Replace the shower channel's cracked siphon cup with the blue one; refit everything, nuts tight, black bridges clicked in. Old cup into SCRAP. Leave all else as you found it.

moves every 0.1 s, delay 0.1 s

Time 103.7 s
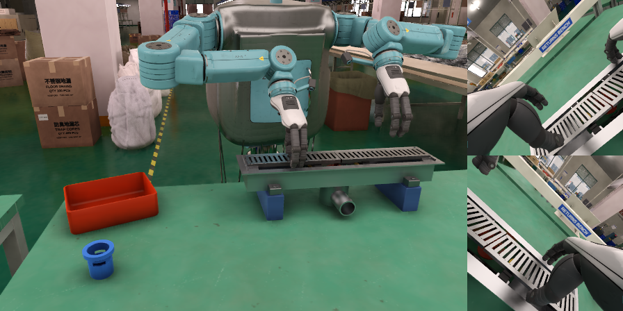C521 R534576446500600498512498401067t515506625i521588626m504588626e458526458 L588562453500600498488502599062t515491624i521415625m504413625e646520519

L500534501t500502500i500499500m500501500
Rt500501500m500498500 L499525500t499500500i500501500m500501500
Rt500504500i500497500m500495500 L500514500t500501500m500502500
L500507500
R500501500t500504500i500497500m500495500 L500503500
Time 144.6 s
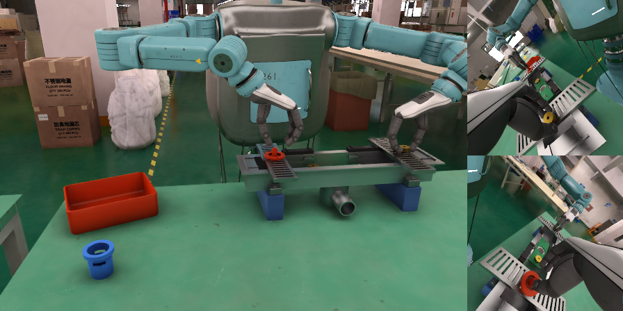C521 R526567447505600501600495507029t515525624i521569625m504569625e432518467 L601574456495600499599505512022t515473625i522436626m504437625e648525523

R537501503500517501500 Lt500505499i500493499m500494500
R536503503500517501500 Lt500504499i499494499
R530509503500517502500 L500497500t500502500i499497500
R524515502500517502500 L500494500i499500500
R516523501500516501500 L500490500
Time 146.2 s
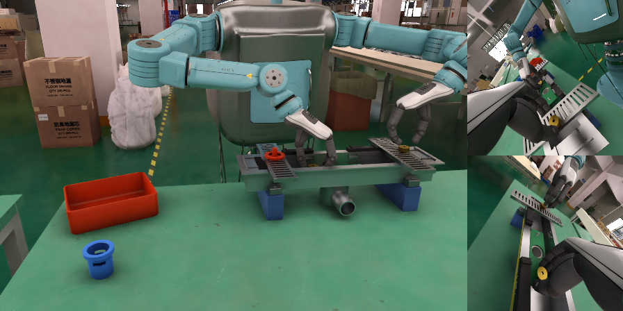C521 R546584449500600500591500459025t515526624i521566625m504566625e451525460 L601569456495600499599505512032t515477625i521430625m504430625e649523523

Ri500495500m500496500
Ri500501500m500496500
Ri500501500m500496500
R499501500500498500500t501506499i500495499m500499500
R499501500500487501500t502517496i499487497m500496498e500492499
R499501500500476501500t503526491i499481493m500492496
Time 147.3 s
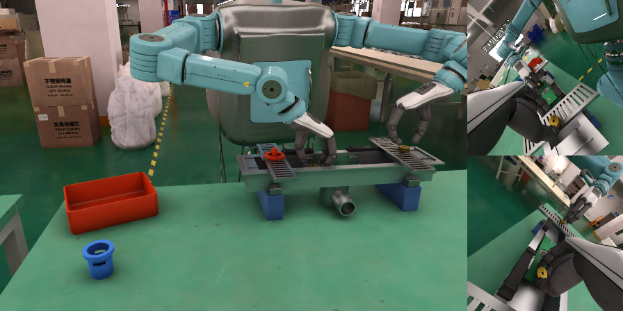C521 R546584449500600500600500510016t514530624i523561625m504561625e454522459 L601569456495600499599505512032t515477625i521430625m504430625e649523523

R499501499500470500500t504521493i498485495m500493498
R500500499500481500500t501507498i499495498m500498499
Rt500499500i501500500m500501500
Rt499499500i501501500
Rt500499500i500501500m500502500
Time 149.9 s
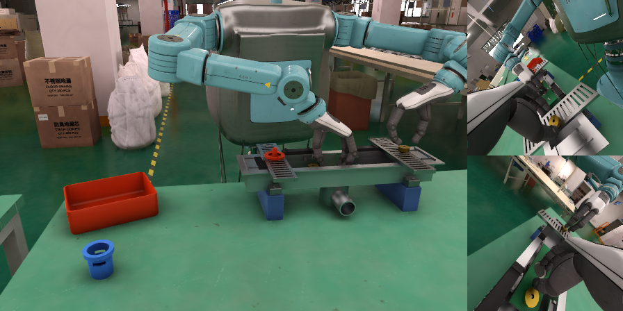C521 R557583450500600500599500512028t517528624i521571625m504571625e464522457 L601569456495600499599505512032t515477625i521430625m504430625e649523523

R497501503t500494501
R492500509t499494501
R487500509t499493501
R482501504t498492501
R483501495t497491501
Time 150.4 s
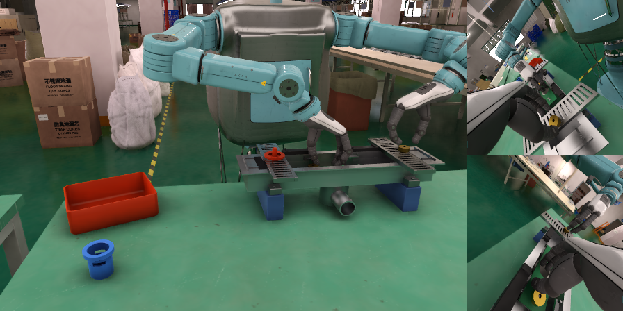C521 R553583453500600500599500512029t519527624i521571625m504571625e461522457 L602569456495600499599505512032t515477625i521430625m504430625e649523523

R486501488t496491501e490498502
R494500483t495494500e498498500
R504500483t494497500e508499498
R512500488t495500500e514502497
R517499495t496503500e517501497
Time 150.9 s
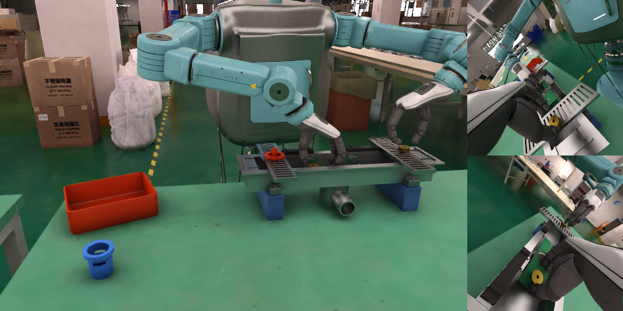C521 R550583447500600500599500511041t515515625i521571625m504571625e458521458 L601569456495600499599505512032t515477625i521430625m504430625e649523523

R516500504t498506500
R513499511t501508500
R506500517t504509500
R497500519t508507500
R488501515t511503500
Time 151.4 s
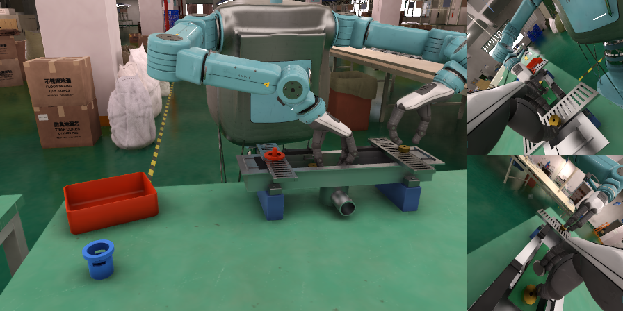C521 R556583450500600499599500512030t507526624i521571625m504571625e463521457 L602569456495600499599505512032t515477625i521430625m504430625e649523523

R481501506t510497501
R481502496t506493501
R485502488t501490501
R493501484t497490501
R503500483t493492501
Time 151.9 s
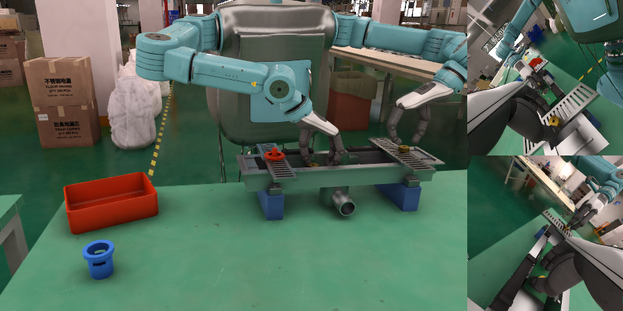C521 R549583451500600500599500512032t523524624i521571625m504571625e457521458 L601569456495600499599505512032t515477625i521430625m504430625e649523523

R511501487t492497501
R517501494t492503500
R517501503t495507500e515498497
R514500512t499509499
R506500517t503510499
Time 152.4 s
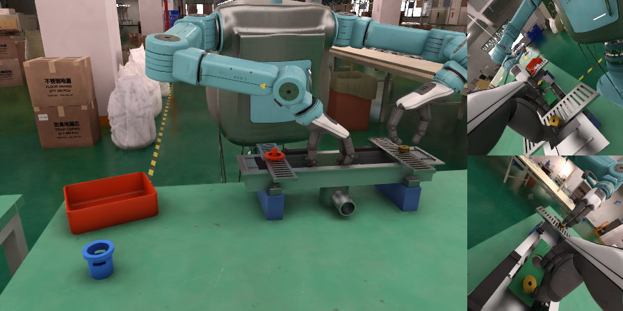C521 R555583447500600500599500512040t509516625i521571625m504571625e462522457 L601569456495600499599505512032t515477625i521430625m504430625e649523523

R497501519t507508500
R487502515t509502501
R481502506t507497501
R482502496t504494501
R486501488t500492501
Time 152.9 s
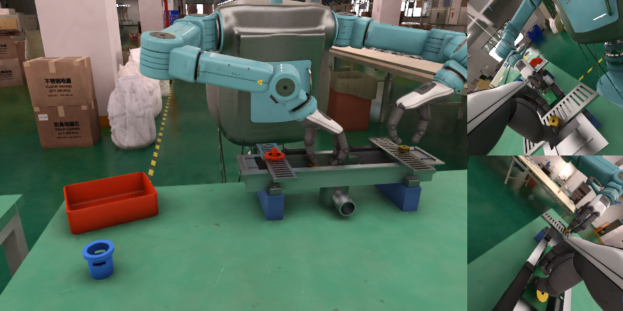C521 R552583453500600500599500512026t519530623i521571625m504571625e459521457 L601569456495600499599505512032t515477625i521430625m504430625e649523523

R494501483t497492501
R503500482t494495501
R512500488t493500500
R517500496t495504500
R517500505t498505499e515498497
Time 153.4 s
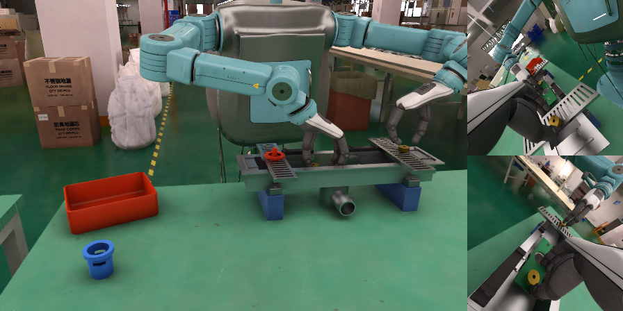C521 R552583446500600500599500512039t513517625i521571625m504571625e459522457 L601569456495600499599505512032t515477625i521430625m504430625e649523523

R513500512t502506499e510496498
R505500517t505505500e501497500
R496501518t507503500e493498501
R487502513t507499501e487498502
R482502505t505495501
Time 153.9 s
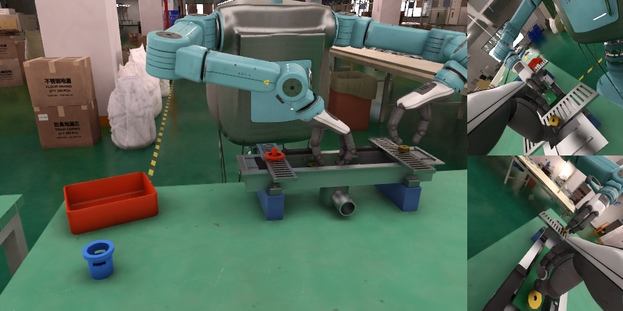C521 R555582452500600500599500512028t515528623i521571625m504571625e463521457 L602569456495600499599505512032t515477625i521430625m504430625e649522523

R482502496t501493501
R486502488t498493501
R491501487t496494501
Rt494497501
Rt494500500
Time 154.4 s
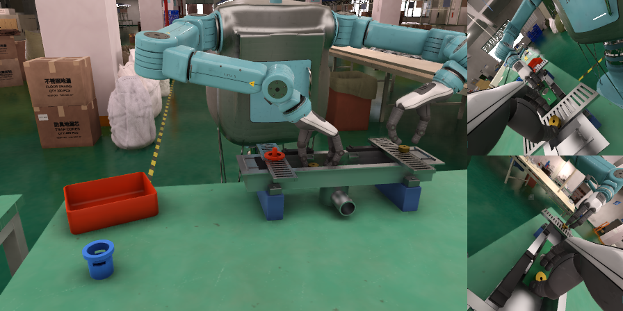C521 R549583449500600500599500512037t518519625i521571625m504571625e456521458 L601569456495600499599505512032t515477625i521430625m504430625e649522523

Rt496502500
hold
R500501499t498504499
Rt499504499
Rt500504499
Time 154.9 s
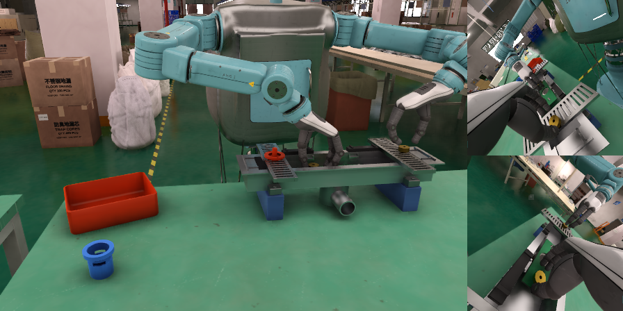C521 R548583449500600500599500512037t513519625i521571625m504571625e456521458 L601569456495600499599505512032t515477625i521430625m504430625e649522523

Rt501505499
L500500500
R499500500500500499500t502505500
R494500500501500496500t502505500
R491500500501500495500t502505500
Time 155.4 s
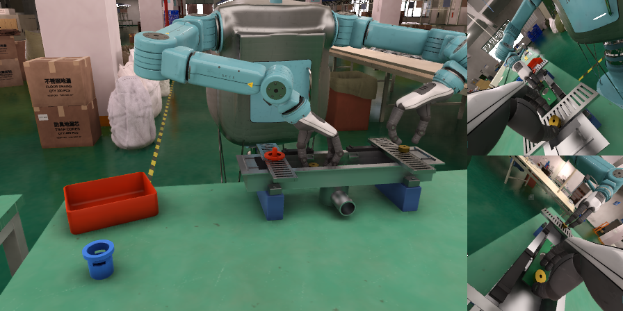C521 R548583449501600500599499512035t514521624i521571625m504571625e456521458 L601569456495600499599505512032t515477625i521430625m504430625e649522523

R494500499
R498500500500500499500t501499500
Rt500498500
R500500500t500503500i500496500m500496500
Ri500495500m500495500
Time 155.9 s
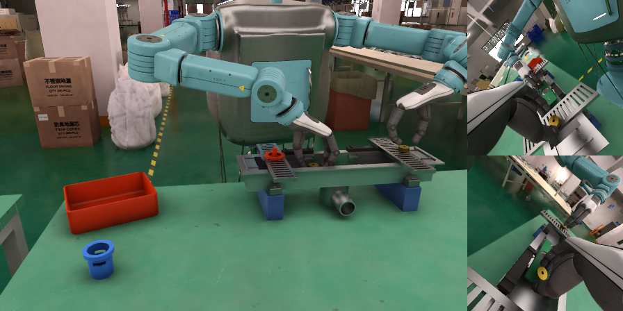C521 R546583449505600501599495512032t515524624i521571625m504571625e452522459 L601569456495600499599505512032t515477625i521430625m504430625e649522523

Rt500504500i500495500
Rt500504500i500495500m500495500
Rt500504500i500495500m500495500
Rt500499500i500497500m500495500
Rt500501500m499500500
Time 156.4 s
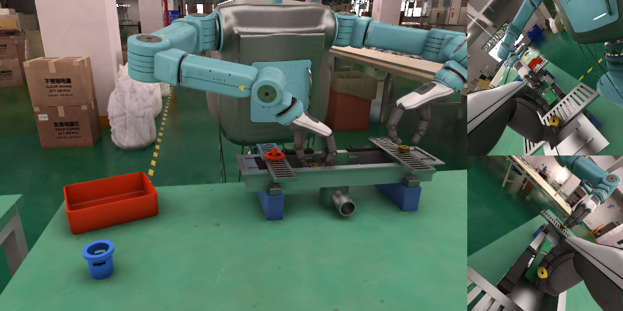C521 R546583449505600501599495512020t515529625i521565626m504563625e452522459 L601569456495600499599505512032t515477625i521430625m504430625e649522523

Rt501509498i500495498m500499499
Rt501516495i500491497m500497498
Rt502519494i500488496m500495498
R500500500500498500500m500495498
R500499500500491500500i499488496m500494498
